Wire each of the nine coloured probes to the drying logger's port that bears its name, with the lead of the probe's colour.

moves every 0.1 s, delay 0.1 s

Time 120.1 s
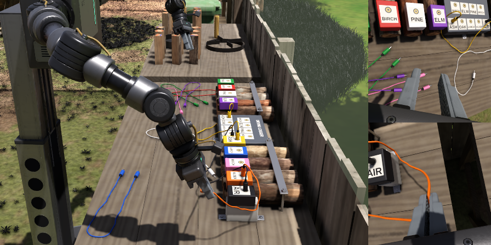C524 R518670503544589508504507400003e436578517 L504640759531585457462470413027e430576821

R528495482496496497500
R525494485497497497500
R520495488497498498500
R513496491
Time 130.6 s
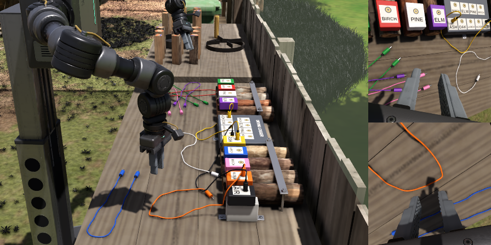C524 R479674547501600498464499407027e436575517 L504640759531585457462470412027e431576821

R519499517497472499500e526494514
R518499516496471499500
R515499515495470499500
R514499513495470500500
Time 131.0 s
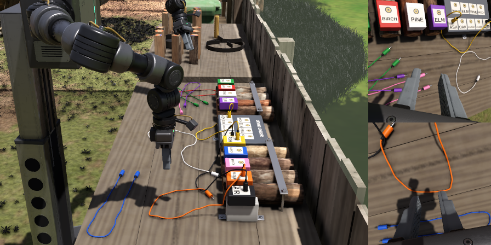C524 R486674554504600494504494400027e446573523 L504640759531585457462470413027e430576821

R512499511495470500500
R512499510495470500500
R511500511495470501500
R511500510495470501500
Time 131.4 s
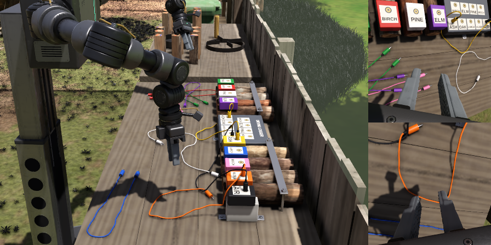C524 R491674558507599489545487412027e452573528 L504640759531585457462470412027e431576821

R511499510494471501500e516495514
R511499510494471502500e517493516
R511499510494470502500 Le499498500
R510500509493470503500
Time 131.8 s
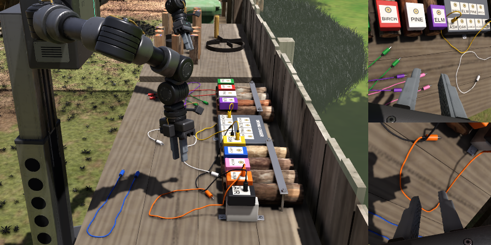C524 R496674562510598485577483439027e459571534 L504641759531585457462470413027e430577821

R511500509493471503500
R510502509493471503500e513506513
R511502510493471504500e509508511
R511503510493471504500
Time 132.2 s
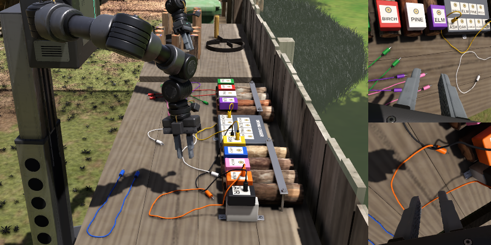C524 R500674566513597480596483477027e464572539 L504640759531585457462470412027e431576821

R513503511493471504500
R514504512492471505500
R514507513492471505500
R514511514492472505500
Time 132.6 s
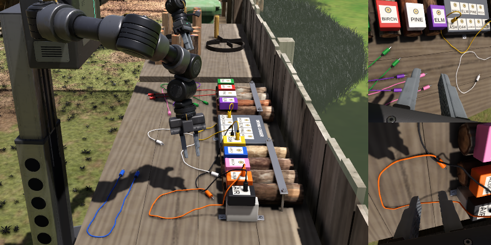C524 R506676571515596475598489519027e470572548 L504640759531585457462470413027e431576821

R515515513492473505500
R514518513492475505500
R512519510494482504500
R508517508497490502500
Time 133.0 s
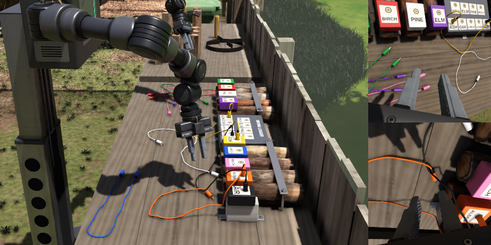C524 R511683576518594471586499551027e476577558 L504640759531585457462470412027e431576821

R505510504499496501500
R501504501
hold
hold
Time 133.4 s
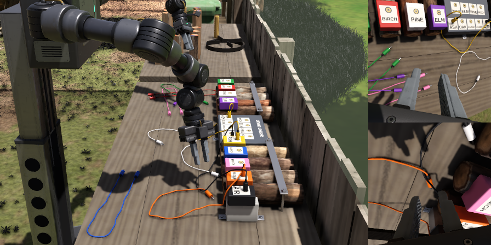C524 R513686577518594471584501554027e477579560 L504640759531585457462470413027e431576821

hold
R502503500499500499473
R503507499498499498500
R505513499495499496500
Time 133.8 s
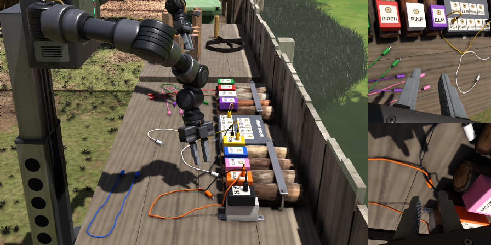C524 R513687577519593469584501554015e477580561 L504640759531585457462470413027e430576821

R507516499492498494500
R508520499489497492500e505526519
R510520497488497491500e504530522
R510521495489498492500e502529519
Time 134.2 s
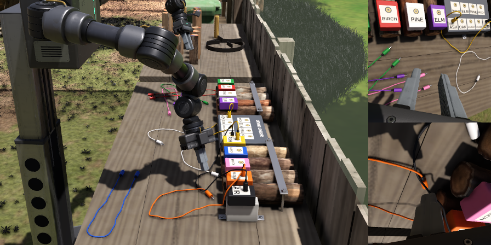C524 R516695576529586458582500557000e479589568 L504640759531585457462470413027e431576821

R511519493492498494500e501522516
R511518489
R511515486
R505514484
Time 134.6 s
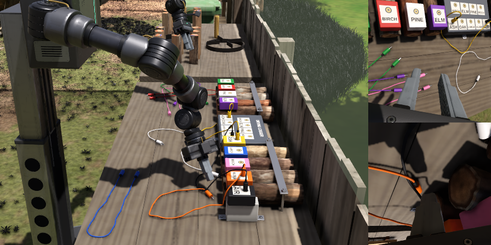C524 R521702572534581453581500558000e479596572 L504640759531585457462470413027e431576821

R499511483
R493506485
R490502489
R490500493
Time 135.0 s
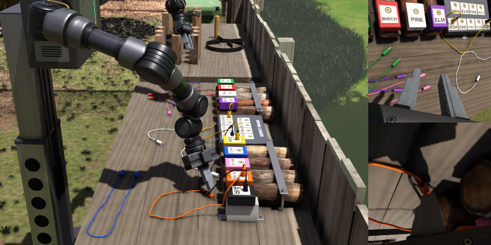C524 R519705566534581453581500558000e477598568 L504640759531585457462470413027e431576821

R494500496500500500527
R498501499
R500501502
R501501504
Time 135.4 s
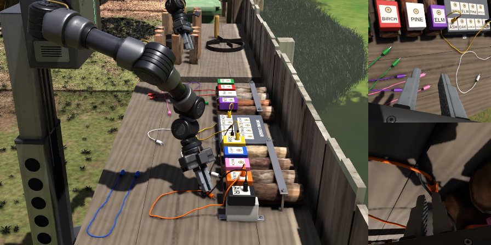C524 R518705566534581453581500558023e477598567 L504640759531585457462470413027e430576821

R502502504
hold
hold
hold
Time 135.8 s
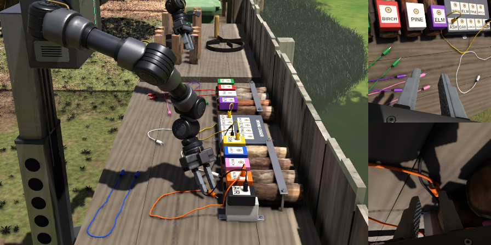C524 R518706567534581453581500558027e477598568 L504640759531585457462470413027e431576821

hold
hold
R500499502500499500493
R500499505500497500500
R501501508500494499500
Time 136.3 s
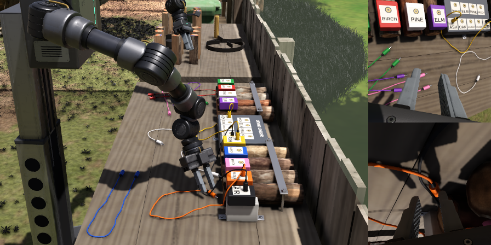C524 R518706567535581453581500559022e477598568 L504640759531585457462470413027e431576821

R502503509500493499500
R503506505500495500500
R504508500
R503508497
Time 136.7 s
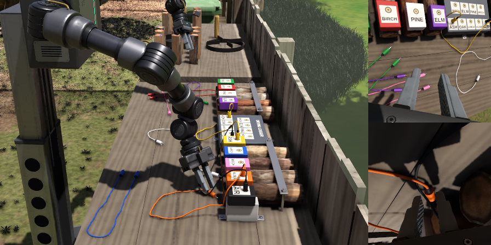C524 R519707570538581456576500565020e477599569 L504640759531585457462470413027e431576821

R502506497500500500480
hold
hold
hold
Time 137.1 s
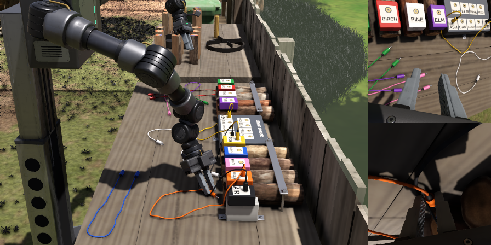C524 R520709569538581456576500565013e477600569 L504640759531585457462470413027e431576821

hold
hold
R498498502
R495495506
R491491511
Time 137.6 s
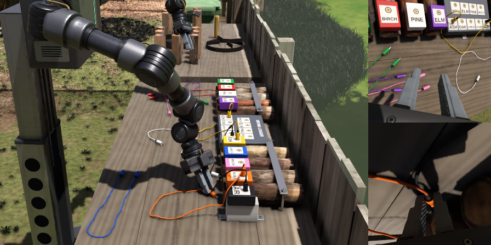C524 R519708570538581456576500565012e477599569 L504640759531585457462470413027e431576821

R488486517
R486478522e501495499
R485469526501502499500e501493497
R490458524506508493500e502484494
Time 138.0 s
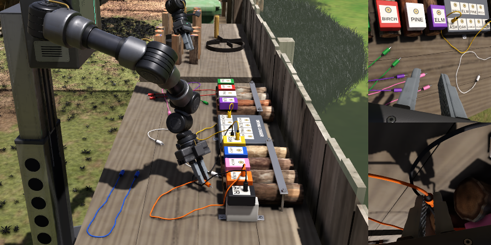C524 R514700578539581456576499565012e478597569 L504640759531585457462470413027e431576821

R496451522512513487500e504472495
R499453522516517484500e504470495
R499460523517518484500e505473500
R499470526518518484500e507475511
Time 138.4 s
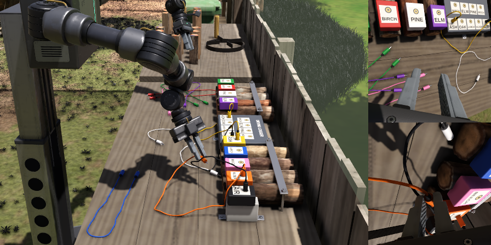C524 R512682588546581463585472545012e479586567 L504640759531585457462470413027e431576821

R499478527518518485500e508480515
R498485528519518486500e506489514
R497489529520517487500e505491516
R498490527521517486500e504494514
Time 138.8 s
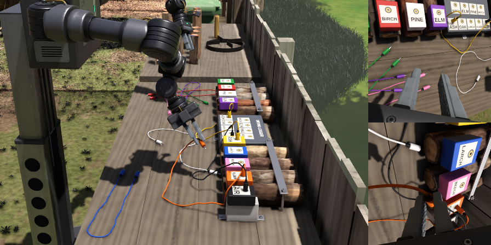C524 R512675599555579472583446513012e482580573 L504640759531585457462470413027e431576821

R498491524521517487500e503497512
R498492524522517488500e504495513
R499492523522516489500e503494514
R499492523522516490500e503498511
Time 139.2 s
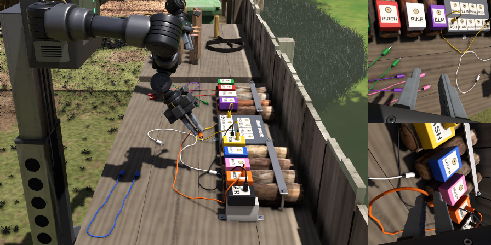C524 R511671609563576482572435476012e484577578 L504640759531585457462470412027e430576821

R499492523523516490500e503497514
R498491524523516491500e505495518
R498491524523515491500e504497520
R499491525524515492500e504494522
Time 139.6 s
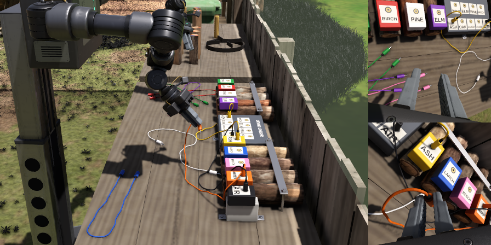C524 R511668618569571491554440442012e485576585 L504640759531585457462470413027e431576821

R499491527525515493500e503494524
R499490529525514494500e504490530
R498490531525514494500e503494534
R500492536526514495500e502494538
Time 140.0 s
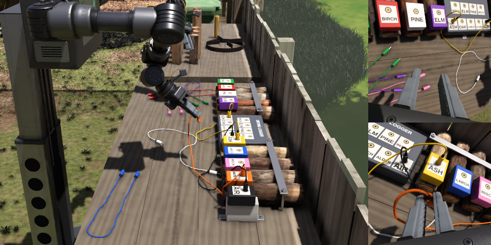C524 R510664630575566501535461415012e487573596 L504640759531585457462470413027e431576821

R502496540526513495500e500502537
R505504543525512496500e499514528
R508508544523510497500e499520516
R508511536517507498500e499523506
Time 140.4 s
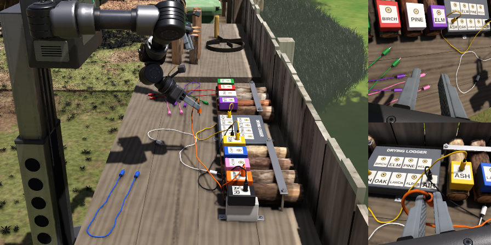C524 R512665647579560509518491402012e486577608 L504640759531585457462470413027e431576821

R506509527510504499500e499518504
R503505514
R500502505501500500500
hold
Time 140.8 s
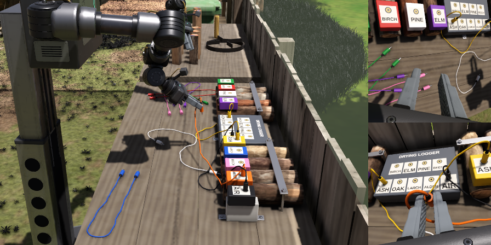C524 R514667654580559511514500401012e486582610 L504640759531585457462470413027e431576821

hold
hold
hold
hold
R500500499
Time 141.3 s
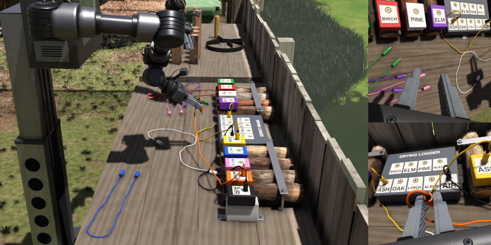C524 R514667654580559512514500401012e486582609 L504640759531585457462470413027e431576821

hold
hold
R499499499
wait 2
R500500500
R504500501
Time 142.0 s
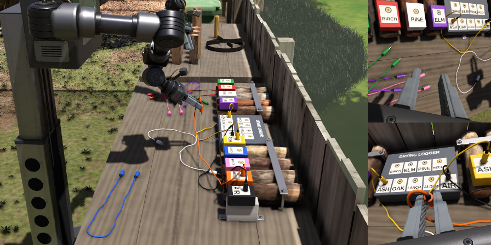C524 R514667654580559512514500401012e486582609 L504640759531585457462470413027e431576821

R509500502
R519500504500500501500e502494486
R529501507500500503500e503492482
R537505509500500505500e502497481
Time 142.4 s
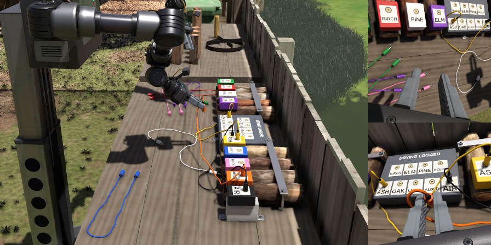C524 R519667655580559511514499401012e486580605 L504640759531585457462470413027e430576821

R541512509500499505500e501505484
R538521507500499505500e498518489
R533530504500499505500e497527492
R527533502e496529498
